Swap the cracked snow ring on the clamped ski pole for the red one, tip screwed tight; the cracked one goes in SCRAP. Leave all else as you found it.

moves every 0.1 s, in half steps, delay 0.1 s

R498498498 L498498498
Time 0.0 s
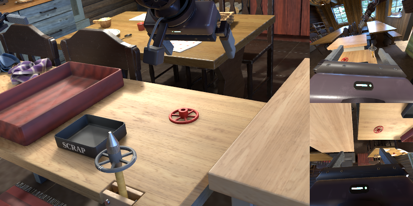C527 R516555411529573562410498544110e454494305 L400549478585507448448525418110e276552469

B501500495
B502500483
B504500466
B507500452
B509500441
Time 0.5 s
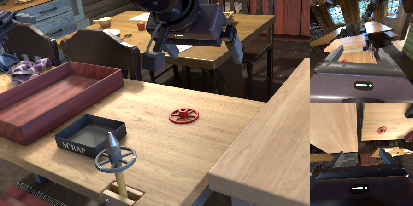C527 R519555397534573559415499552110e448494298 L410549475580507440440525424110e286552478

L500500500 B509500436
B509499435
B508499439
B507500447
R496498500 B505500460
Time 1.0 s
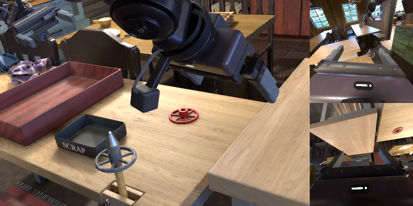C527 R523555362547573549429498571110e430494283 L436549464563507423424525440110e315552496

B504500475
hold
hold
hold
hold
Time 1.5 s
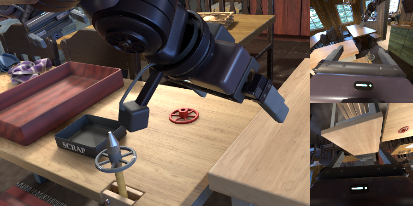C527 R523555357549573547432498573110e427494281 L440549462560507420421525443110e321552499

hold
hold
hold
hold
R496500500 L496500500
R496510500e504512500 L496510500e502512500
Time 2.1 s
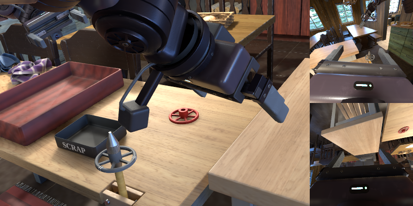C527 R523555356549573547432498574110e427494281 L440549462560507420421525443110e321552499

R498526500e504528500 L496526500e502528500
R498538500e504540500 L498540500e502540500
R498546500e504542500 L498548500e502542500
R498546500e504542500 L498546500e502542500
R496538500e504542500 L498540500e502542500
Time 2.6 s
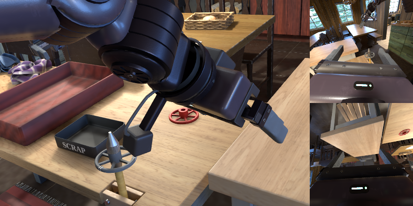C527 R523565356549573547432498574110e427504281 L440559462560507420421525443110e321562498

R496524500e502540500 L496526500e504538500
R498508500 L496510500
hold
hold
hold
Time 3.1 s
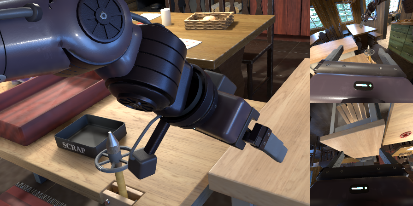C527 R523570356549573547432498574110e427509280 L440564462560507420421525443110e321567499

hold
R476506519495502506460
R453512541490506513460
R437514555486508518460
R430516562484508520500
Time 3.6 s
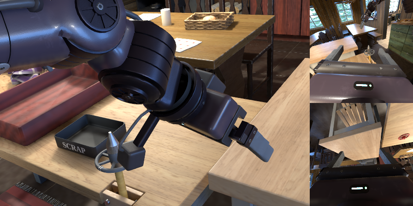C527 R517572362545579542435497576109e432507282 L440564462560507420421525443110e321567498

R426518566483508522460
R428518564483508522463
R442514552486506518500
R453510541490504513500e572514540
R456506535493506511500e547482544
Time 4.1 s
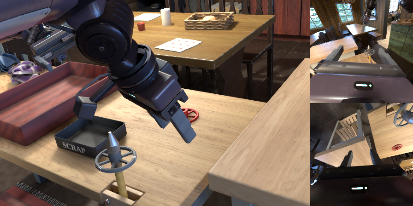C527 R499576379531591527441497580052e455510292 L440564462560507420421525443110e321567499

R453506537490506513500e530440558
R449508544490504515500e517410576
R441512554488504517500e520414589
R435514559486506518500e529434600
R428516564485508522500
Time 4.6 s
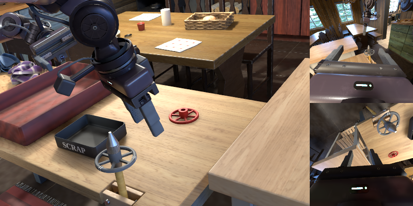C527 R485579392520597515446498584052e461491313 L440564462560507420421525443110e321567498

R426516564485508522500e530462610
R429514560486506520500e539490601
R442510550490506517500e539510581
R460506534492504513500e530516556
R480502516e517510530
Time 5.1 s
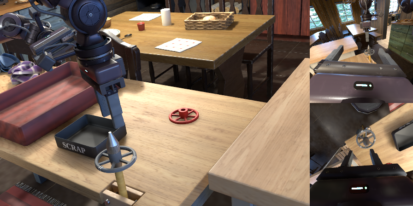C527 R467584408502600501452501588052e470488337 L440564462560507420421525443110e321567499

R494500503
hold
hold
hold
hold
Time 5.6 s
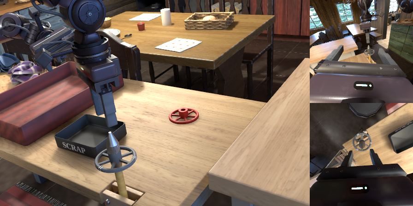C527 R466584409500600500452500588052e471488338 L440564462560507420421525443110e321567498

hold
R498498496
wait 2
R500498498
hold
R498506500500504500494
R498522500500514500500e521524512
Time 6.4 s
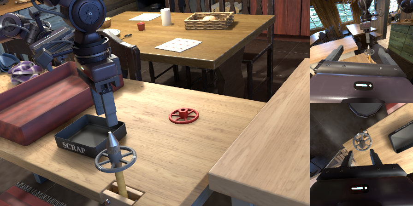C527 R466584409500600500452500588052e471488338 L440564462560507420421525443110e321567498

R498536502500520500500e530534516
R500544502502524500500
R498548502500524500500
R496548500500522500500
R498544498500520500500
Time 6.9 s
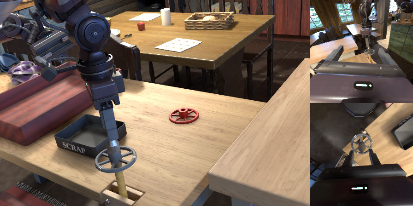C527 R466595410500600500471500596046e477495343 L440564462560507420421525443110e321567498

R498536498500516500500
R500524498502510500500
R498510498502504500500
hold
hold
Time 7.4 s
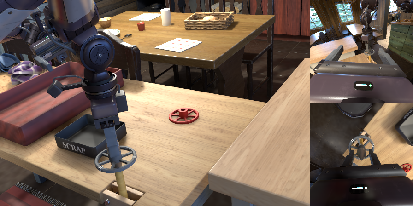C527 R466602410500600500482500598046e479498344 L440564462560507420421525443110e321567498

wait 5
R498498498500500500460
R498498498500500500460
R498498500500500500460
hold
R498500498500500500467
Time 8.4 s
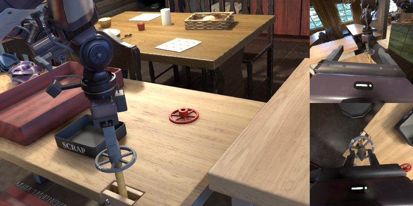C527 R465602410500600500481500598027e479498345 L440564462560507420421525443110e321567498

hold
R498500498500480500500
R498500498500438500500e497496506
R498500498500406500500e500498504
R498500498500396500500e506508503
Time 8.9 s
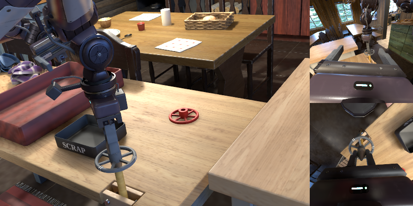C527 R465602410500600500452500588026e478497345 L440564462560507420421525443110e321567498

R498500498500394500500
R498500498500394500500e495492506
R498500498500394500500e502504502
R498500498500394500500e506508501
R498500498500394500500
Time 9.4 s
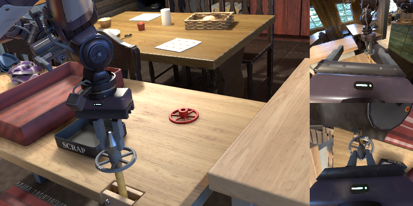C527 R466602410500600500400500504026e478497345 L440564462560507420421525443110e321567498

R498500498500394500500e499496506
R498500498500394500500e506510501
R498500498500394500500
R498500498500396500500e497494506
R496500498500396500500e506508501
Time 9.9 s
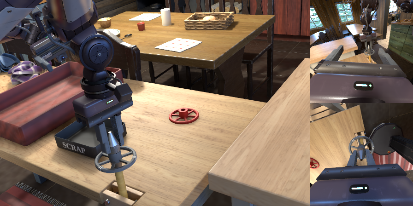C527 R466602410500600500444500417026e478496345 L440564462560507420421525443110e321567498

R496500498500394500500e506508501
R496500498500394502500
R496500498500414502500
R496500498500458500500
R496500498500490500500
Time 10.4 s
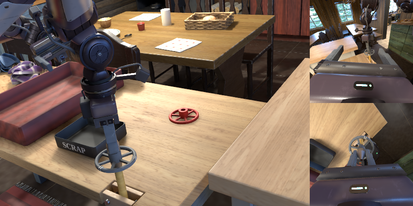C527 R466602410500600500528500404026e477495345 L440564462560507420421525443110e321567498

hold
hold
R496500498500500500512
hold
hold
hold
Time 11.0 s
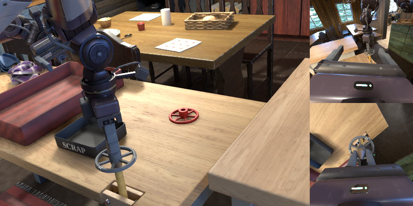C527 R465602410500600500530500405038e477495345 L440564462560507420421525443110e321567498

R500498498500522500500
R502498498500564500500e510516499
R500500500500594500500
R498500500500604500500
R498498498500606500500e510518497
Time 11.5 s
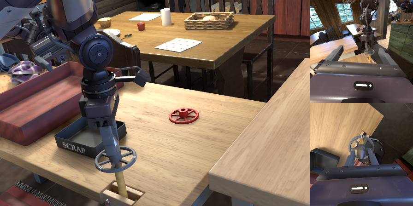C527 R465602410500600500478500402038e479498345 L440564462560507420421525443110e321567498

R498498498502606500500
R498500498500604500500
R500498498500604500500e506514503
R500498500500606500500
R498500500500606500500e508516501
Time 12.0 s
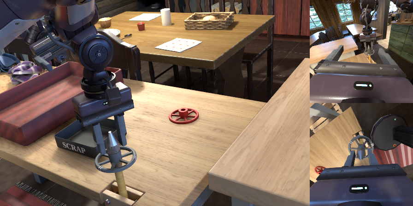C527 R465602410499600500406500467038e481502343 L440564462560507420421525443110e321567498

R498500498500604498500
R500498498500604498500
R498498498500606500500e500498504
R498500498500606500500
R498500498500604500500
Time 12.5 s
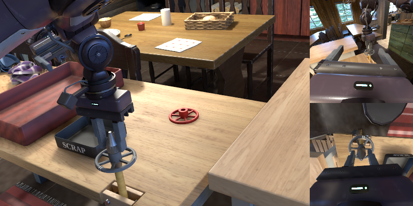C527 R465602410500600500422500563038e482504343 L440564462560507420421525443110e321567498

R498498498500604500500
R500498498500606500500e497494506
R500500498500606500500
R498498500500606500500
R498498500500604500500
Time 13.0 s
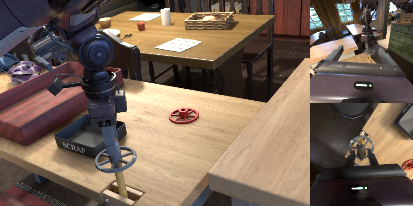C527 R466602410500600500512500599038e482504343 L440564462560507420421525443110e321567498

R498500498500604500500e497496506
R498500498500606500500
R498498498500606500500
R500498498500606500500
R500500498500604500500e497492506
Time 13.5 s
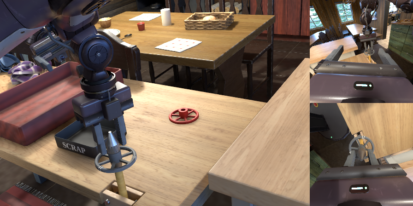C527 R465602410500600500591500542038e482504343 L440564462560507420421525443110e321567498

R498500498500604500500
R498498498500606500500
R498498498500606500500
R498498498500584500500
R498500498500542500500
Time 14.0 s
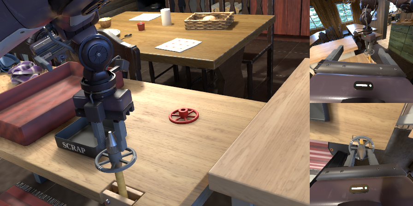C527 R465602410500600500585500447038e482504343 L440564462560507420421525443110e321567498

hold
hold
R500498500500500500462
Re504508502
hold
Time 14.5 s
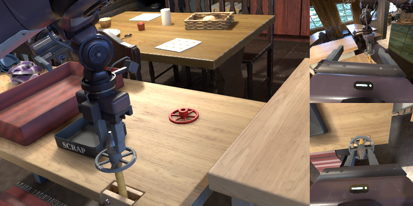C527 R466602410500600500578500438038e482505343 L440564462560507420421525443110e321567498

hold
hold
hold
R498498498500494500500
R498498498500460500500
R498498498500418500500
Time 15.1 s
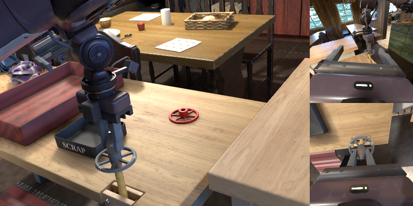C527 R466602410500600500582500443025e482505343 L440564462560507420421525443110e321567498

R498498498500400500500
R498498498500396500500e497490506
R498498498500394500500
R498498498500396500500
R498498498500396500500
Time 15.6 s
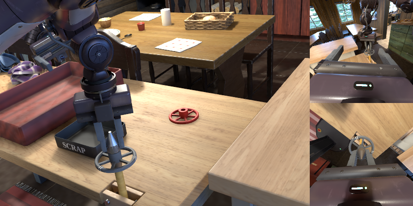C527 R466602410500600500594500535025e480501344 L440564462560507420421525443110e321567498

R498498498500394500500e496492504
R498498498500394500500
R498498498500396500500
R498498498500396500500
R498498498500396500500e495492506
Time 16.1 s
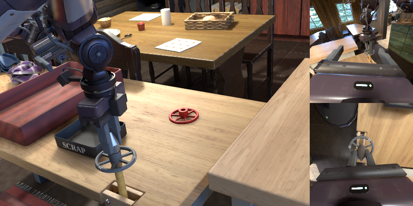C527 R466602410500600500520500598025e478497345 L440564462560507420421525443110e321567498

R498498498500396500500e506508501
R498498498500394500500
R498498498500394500500e495494506
R498498498500396500500e504508502
R498498498500396500500e506510503
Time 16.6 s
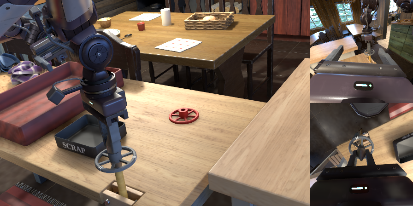C527 R466602410500600500428500569025e478497344 L440564462560507420421525443110e321567498

R498498498500396500500
R498498500500394500500e499500506
R498498500500394500500e506510503
R498498500500396500500
R498498500500396500500e495490507 L498498498
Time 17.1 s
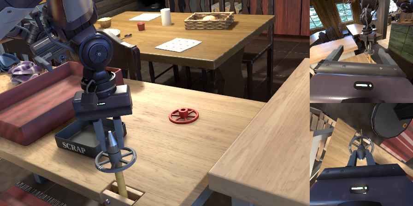C527 R466602410500600500403500475025e478497345 L440564462560507420421525443110e321567498

R498498500500396500500e504506502
R498498498500396500500e504510500
R498498498500394500500
R498498498500396500500
R498498498500396500500e493488509
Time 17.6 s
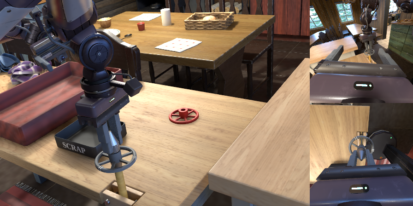C527 R466602410500600500469500405025e477495345 L440564462560507420421525443110e321567498

R498498498500400500500
R498498498500436500500
R498498498500476500500
hold
hold
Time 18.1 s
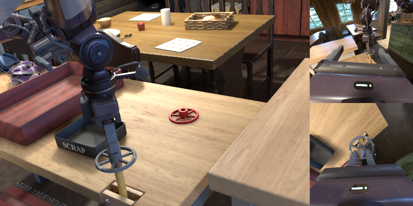C527 R466602410500600500528500404025e476493346 L440564462560507420421525443110e321567498

R498498498500502500512
hold
hold
hold
hold
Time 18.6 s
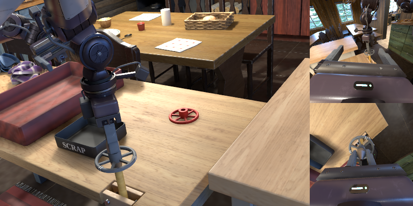C527 R466602410500600500527500404037e476493346 L440564462560507420421525443110e321567498

hold
R498500498500504500500
R498500498500540500500
R500500500500582500500e512518499
R500498500500600500500
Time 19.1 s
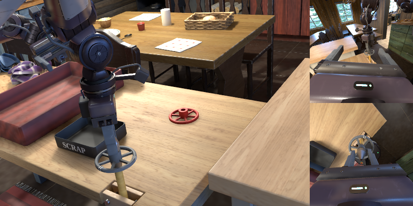C527 R465602410500600500496500400037e477495345 L440564462560507420421525443110e321567498

R500498498500604500500
R498500498500604500500e512518497
R498500498500604500500
R498500498500604500500
R498498498500606500500
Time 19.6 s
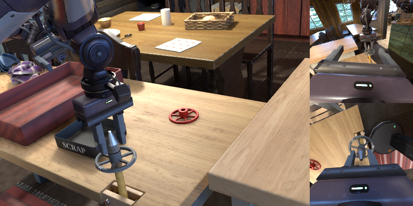C527 R466602410500600500414500450037e479499344 L440564462560507420421525443110e321567498

R498498498500606500500e510518499
R498498498500604498500
R500500498500604498500
R500500500500604500500e508516501
R498498500500606500500
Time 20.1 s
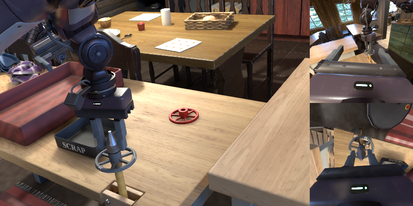C527 R466602410500600500412500547037e481503343 L440564462560507420421525443110e321567498

R498498498500606500500
R500498498500604500500e498496502
R498500498500604500500
R498498498500606498500
R498500498500606498500
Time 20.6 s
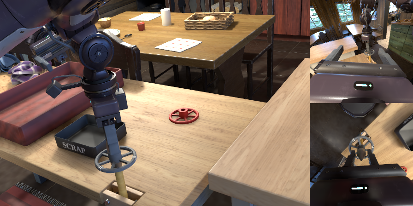C527 R466602410500600500493500600037e482504343 L440564462560507420421525443110e321567499

R500500498500604500500e499494506
R498498498500604500500
R498498498500604500500
R498500498500604500500
R500498500500604500500e500498504
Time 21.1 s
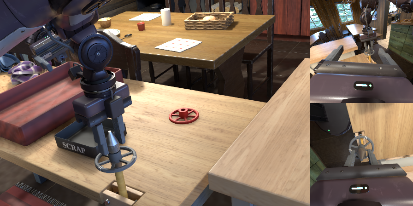C527 R466602410500600500581500559037e482504343 L440564462560507420421525443110e321567498

R498498500500604500500
R498498498500606500500
R498500498500606500500
R500500498500604500500e500500502
R500500498500598500500e496492504
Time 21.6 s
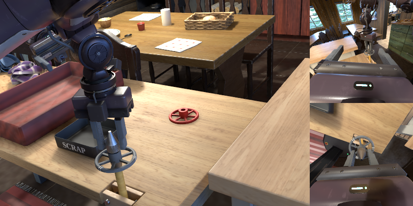C527 R466602410500600500593500463037e482504343 L440564462560507420421525443110e321567498

R498498500500564500500
R498498498500524500500
hold
hold
R498500498500498500462
hold
